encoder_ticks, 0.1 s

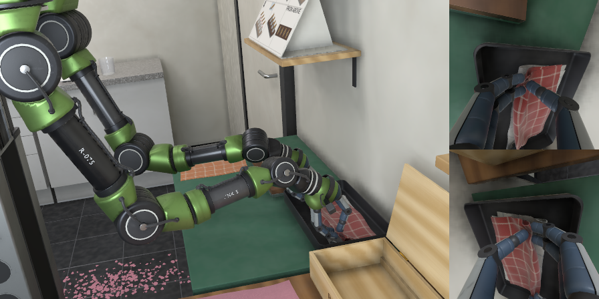R joints -13 16 81 -19 -39 -158, 703 -109 45, 36 0 -93, -93 0 -36, 3, tips 0 -2 143, 12 18 145, -12 18 145. L joints -15 15 82 -22 -39 -155, 692 96 40, 36 0 -93, 93 1 36, 1, tips 0 12 143, 12 -8 145, -12 -3 145. Torso joints 627. Base. Camera 308 -1084 695, 12 92 -37, 98 -17 -10
1896,2235,2974,1827,1607,249,3,0,-2,143,12,18,145,-12,18,145,1876,2221,2983,1797,1604,288,1,0,12,143,12,-8,145,-12,-3,145,627,0,0,2048

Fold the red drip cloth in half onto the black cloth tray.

1895,2234,2979,1828,1603,247,30,0,-25,146,12,23,147,-12,23,147,1876,2223,2988,1801,1598,283,31,0,25,145,12,-23,147,-12,-24,146,627,0,0,2048
